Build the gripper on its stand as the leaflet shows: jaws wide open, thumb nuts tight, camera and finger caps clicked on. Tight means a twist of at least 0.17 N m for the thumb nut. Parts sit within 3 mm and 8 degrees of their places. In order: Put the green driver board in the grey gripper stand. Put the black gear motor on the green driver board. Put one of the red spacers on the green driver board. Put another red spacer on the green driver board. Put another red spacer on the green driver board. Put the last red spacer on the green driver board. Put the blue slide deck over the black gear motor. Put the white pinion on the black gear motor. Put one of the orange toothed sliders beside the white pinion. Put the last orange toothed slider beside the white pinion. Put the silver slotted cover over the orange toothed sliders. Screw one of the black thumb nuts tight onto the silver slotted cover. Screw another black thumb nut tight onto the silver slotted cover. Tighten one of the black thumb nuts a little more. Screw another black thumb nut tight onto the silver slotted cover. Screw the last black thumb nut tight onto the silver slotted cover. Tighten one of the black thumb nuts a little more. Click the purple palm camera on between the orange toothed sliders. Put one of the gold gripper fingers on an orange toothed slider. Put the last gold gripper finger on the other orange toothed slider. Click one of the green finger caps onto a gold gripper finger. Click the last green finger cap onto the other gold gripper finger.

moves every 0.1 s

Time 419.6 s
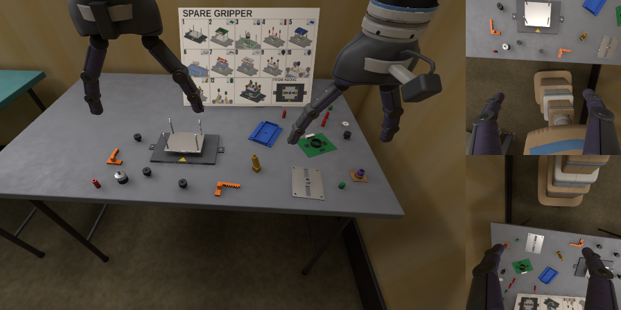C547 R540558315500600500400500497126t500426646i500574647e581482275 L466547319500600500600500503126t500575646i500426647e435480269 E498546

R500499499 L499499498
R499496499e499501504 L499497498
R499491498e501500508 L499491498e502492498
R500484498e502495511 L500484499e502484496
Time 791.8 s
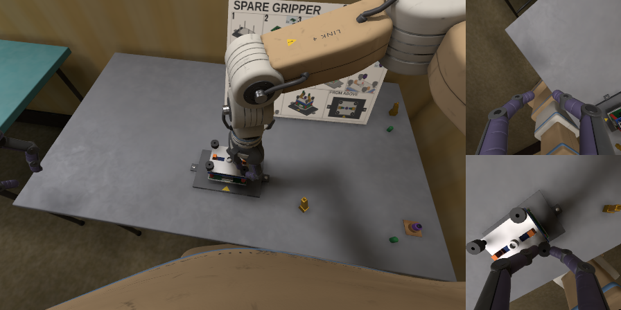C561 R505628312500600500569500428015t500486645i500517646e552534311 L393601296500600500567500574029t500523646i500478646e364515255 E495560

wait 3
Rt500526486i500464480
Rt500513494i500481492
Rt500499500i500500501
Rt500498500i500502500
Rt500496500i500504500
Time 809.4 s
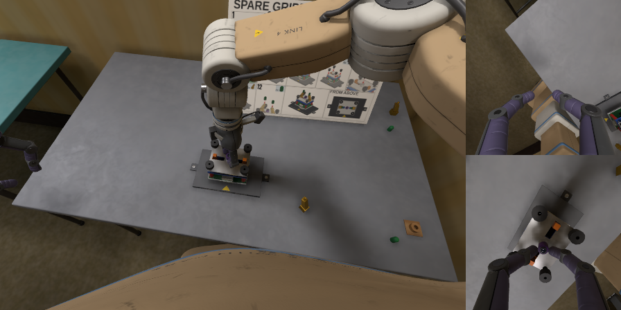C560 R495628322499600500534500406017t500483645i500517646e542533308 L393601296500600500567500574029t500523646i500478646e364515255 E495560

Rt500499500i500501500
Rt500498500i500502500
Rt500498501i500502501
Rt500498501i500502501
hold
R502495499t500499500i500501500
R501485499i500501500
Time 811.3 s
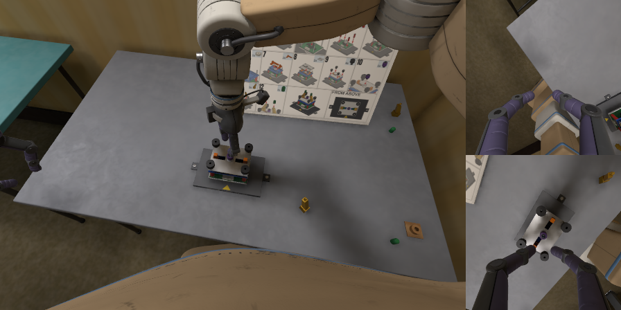C561 R495613322499600499534500406024t500480646i500520646e545523307 L393601296500600500567500574029t500523646i500478646e364515256 E495560

B488476539
B484468553
B480463563
B478457572
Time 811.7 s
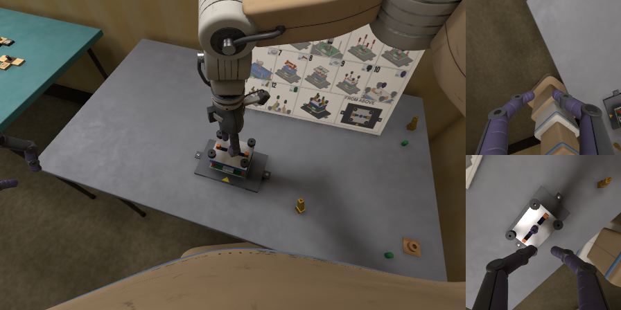C561 R495613322499600500534500406024t500480646i500520646e545523307 L394601296500600500567500574029t500523646i500478646e363515260 E495560

B477454576
B477455576
B477455574
B479457570
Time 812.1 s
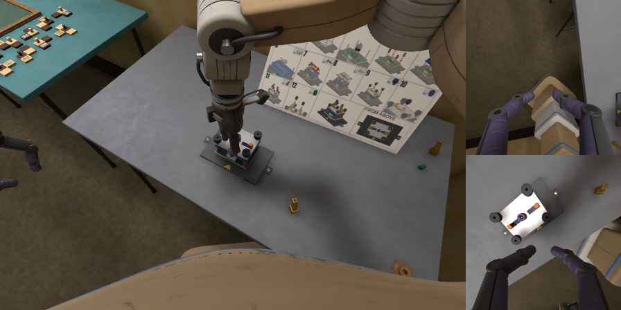C560 R495613322499600500534500406024t500480646i500520646e544524308 L393601296500600500567500574029t500523646i500478646e362515260 E495560

B481463561
B485471549
B488479536
B493488521
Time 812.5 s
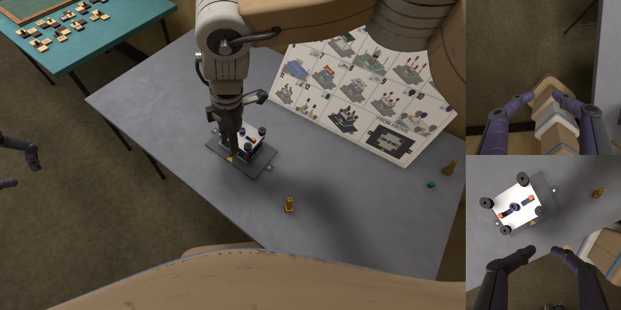C560 R495613323499600500534500406024t500480646i500520646e543524308 L393601296500600500567500574029t500523646i500478646e363515257 E495560

hold
hold
hold
R502498498
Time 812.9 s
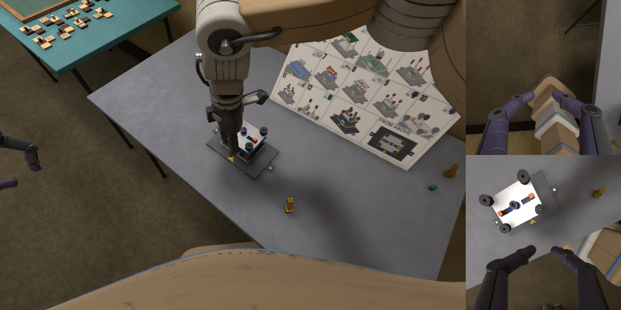C561 R495613322499600499534500406024t500480646i500520646e544524307 L393601296500600500567500574029t500523646i500478646e364515255 E495560

hold
hold
hold
hold
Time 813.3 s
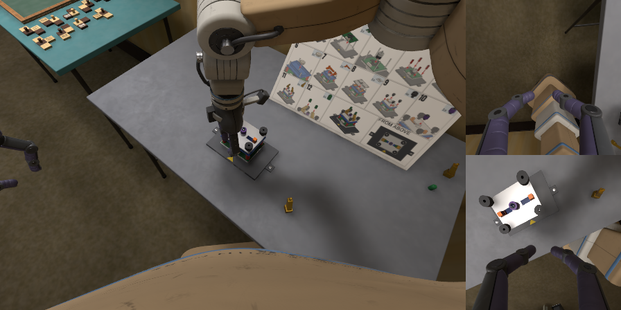C560 R495613322499600500534500406024t500480646i500520646e544523308 L393601296500600500567500574029t500523646i500478646e364515255 E495560

R516500499500503500500t500499500i500501500e512495503
R532502499500506500500e528492507
R548504499500508500500
R555504499500509500500
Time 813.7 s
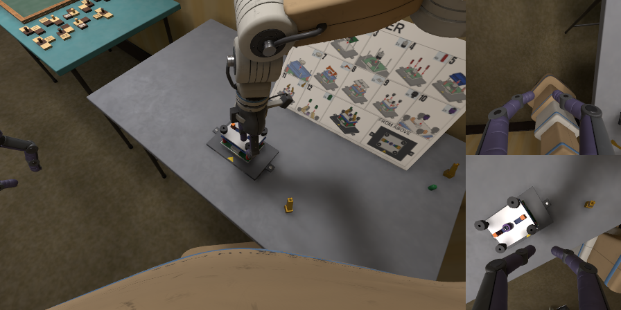C560 R509614322499600500526500403026t500479646i500521646e555521310 L393601296500600500567500574029t500523646i500478646e364515255 E495560

R558505498500510500500
R558505498500510500500
R558505498499510500500
R558505499499511499500
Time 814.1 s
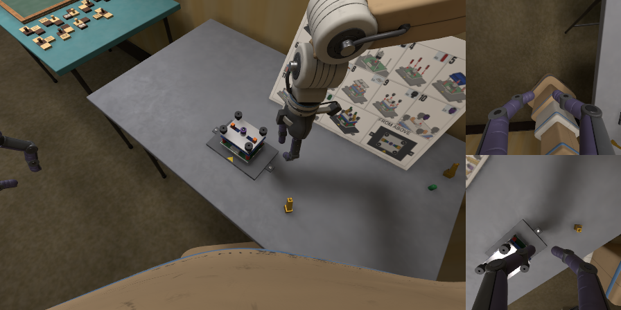C560 R533617322498600500512500401026t500479646i500521646e578523311 L393601296500600500567500574029t500523646i500478646e363515255 E495560

R559506499499511499500
R559506499500510499500
R559505499500510500500e545502482
R558505499500510500500
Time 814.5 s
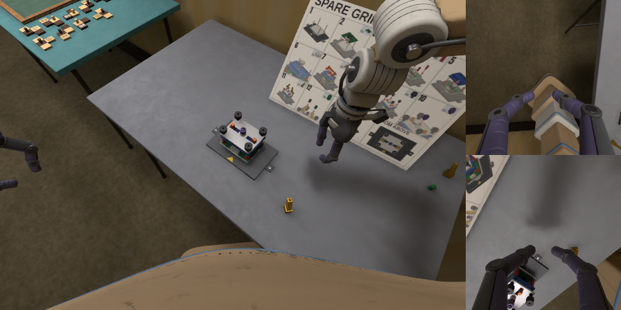C561 R557620322499600500496500400026t500479646i500521646e599525305 L393601296500600500567500574029t500523646i500478646e363515255 E495560

R558505499500510500500
R559506499500511499500
R560505499500511499500
R559505499500510499500
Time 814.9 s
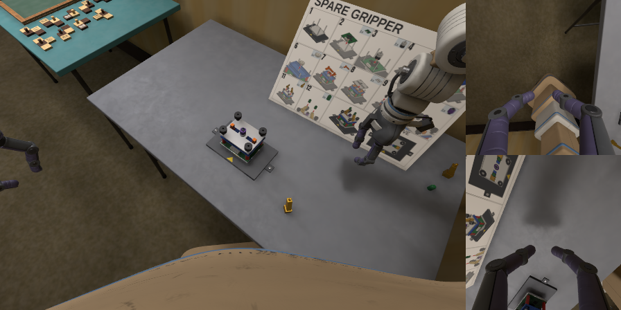C560 R581623322499600500481500402026t500479646i500521646e616527293 L393601296500600500567500574029t500523646i500478646e363515255 E495560

R557505499500510500500
R558505499500511499500
R558505499500511499500
R559505499501510499500
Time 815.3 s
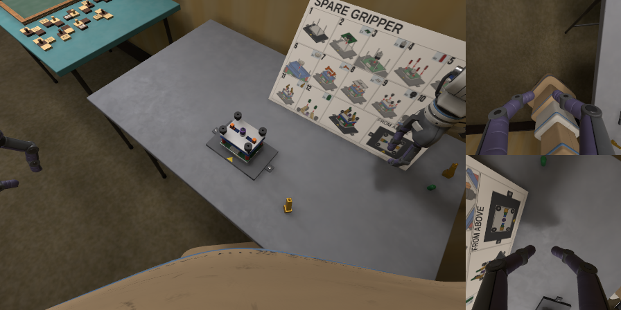C560 R605625322499600500466499406026t500479646i500521646e627530282 L393601296500600500567500574029t500523646i500478646e363515255 E495560

R558505499501510499500
R558505499500510499500
R559505499500511499500
R558505499500511499500
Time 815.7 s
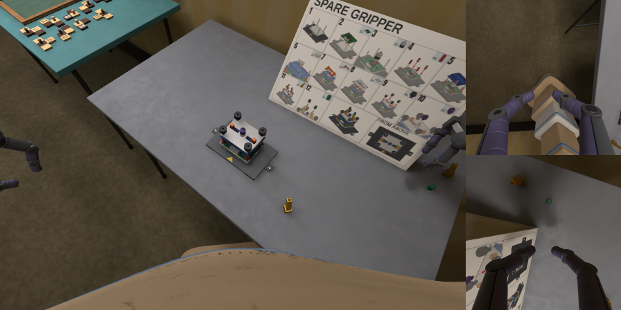C560 R629628322499600500453499412026t500479646i500521646e632533275 L393601296500600500567500574029t500523646i500478646e363515255 E495560

R558505499501511499500
R557505500501510499500
R553505500500510499500
R547505500500509499500e484518523
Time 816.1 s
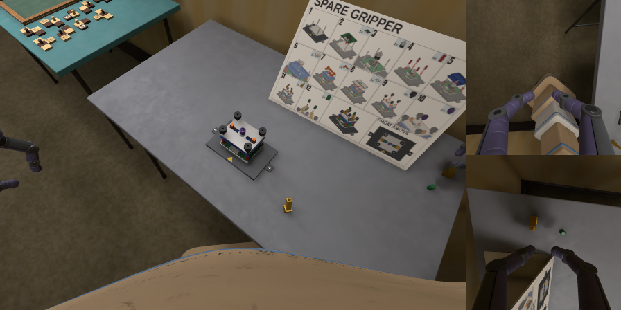C560 R652631322499600500440499420026t500479646i500521646e630536278 L393601296500600500567500574029t500523646i500478646e363515255 E495560

R532507500501506499500
R517510500
R506507500
hold
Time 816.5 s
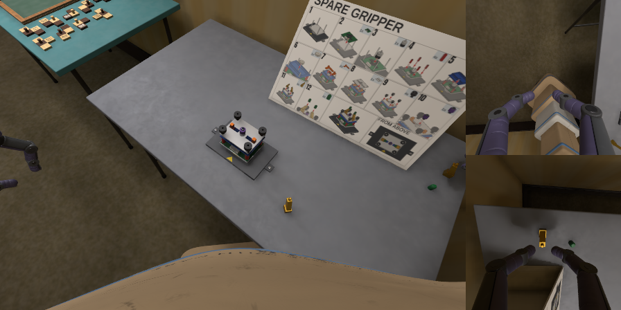C560 R660634322499600500438500422026t500479646i500521646e625542283 L393600296500600500567500574029t500523646i500478646e363515255 E495560

R499499499500501499500
hold
hold
R499498499
hold
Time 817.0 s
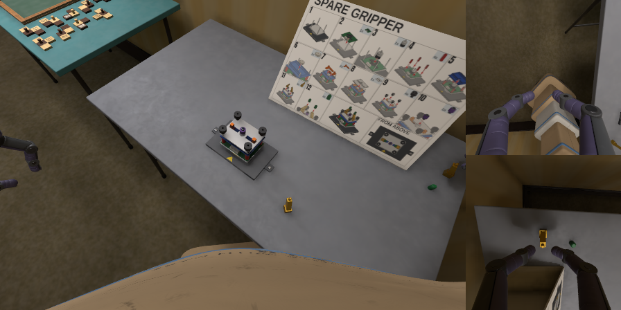C560 R660634322500600500437500422026t500479646i500521646e625542284 L393601296500600500567500574029t500523646i500478646e363515255 E495560

hold
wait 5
R497498498
R496498498
hold
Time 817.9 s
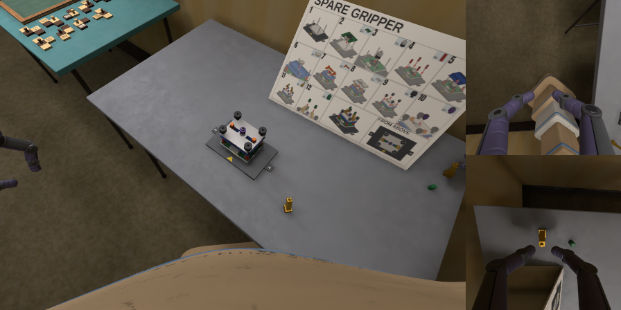C560 R659634322500600500437500422026t500479646i500521646e626542283 L393600296500600500567500574029t500523646i500478646e363515255 E495560

hold
hold
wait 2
R501508499500501500500
R502517499500502500500
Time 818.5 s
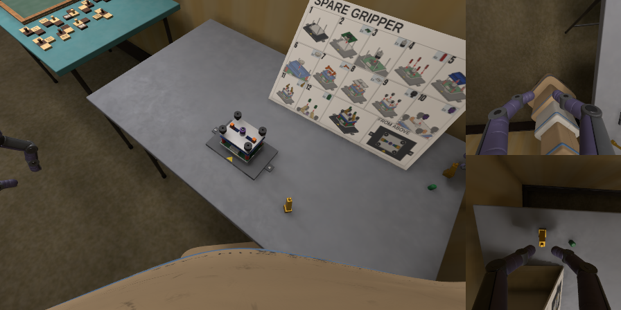C560 R659635322500600500436500423026t500479646i500521646e625543284 L393600296500600500567500574029t500523646i500478646e363515255 E495560

R501522498
R501521499500501499500
R500517499
R499510499
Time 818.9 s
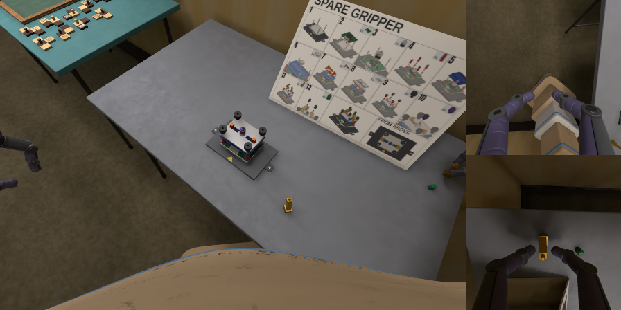C560 R660644322500600499435499424026t500479646i500521646e620551287 L393600296500600500567500574029t500523646i500478646e363515255 E495560

R499504498
R499500499501500500500
hold
Rt500505500i500495500
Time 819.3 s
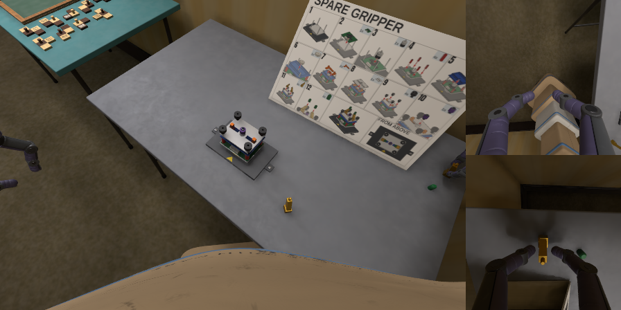C560 R660646322500600500435500424026t500479646i500521646e620552287 L393600296500600500567500574029t500523646i500478646e363515255 E495560

hold
Rt500505500i500495500
Rt500505500i500495500
Rt500505500i500495500
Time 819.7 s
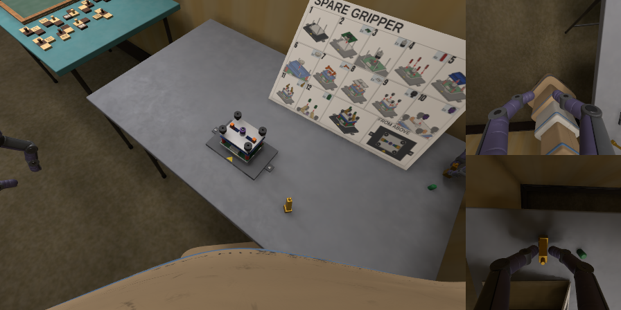C560 R660646322500600500435500424014t500485646i500515647e620552287 L393601296500600500567500574029t500523646i500478646e363515255 E495560

Rt500505500i500495500
Rt500501500i500498500
Rt500509495i500485493
Rt500518490i500472484
